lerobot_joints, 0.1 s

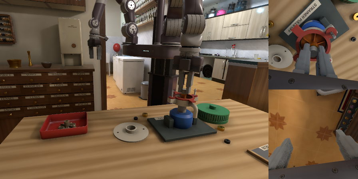R joints 15 6 33 121 0 21 -15, 321 -260 226, 0 0 -100, 0 100 0, 94. L joints 42 34 28 90 0 28 -31, 359 461 159, 0 0 -100, -20 98 0, 18. Torso joints 807. Base. Camera 870 716 305, -67 -69 -27, -72 69 3
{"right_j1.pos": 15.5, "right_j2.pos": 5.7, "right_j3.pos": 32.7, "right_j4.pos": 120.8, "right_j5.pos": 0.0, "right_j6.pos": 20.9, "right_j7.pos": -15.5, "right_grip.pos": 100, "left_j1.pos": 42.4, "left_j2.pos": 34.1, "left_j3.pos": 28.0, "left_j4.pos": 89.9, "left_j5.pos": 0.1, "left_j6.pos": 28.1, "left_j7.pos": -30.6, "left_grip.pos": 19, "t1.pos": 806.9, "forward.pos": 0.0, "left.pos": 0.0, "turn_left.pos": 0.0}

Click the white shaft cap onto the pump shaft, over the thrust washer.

{"right_j1.pos": 15.5, "right_j2.pos": 5.8, "right_j3.pos": 32.8, "right_j4.pos": 120.7, "right_j5.pos": 0.0, "right_j6.pos": 20.8, "right_j7.pos": -15.5, "right_grip.pos": 100, "left_j1.pos": 42.3, "left_j2.pos": 34.1, "left_j3.pos": 27.9, "left_j4.pos": 89.8, "left_j5.pos": 0.1, "left_j6.pos": 28.4, "left_j7.pos": -30.6, "left_grip.pos": 31, "t1.pos": 807.1, "forward.pos": -0.2, "left.pos": 0.0, "turn_left.pos": 0.0}
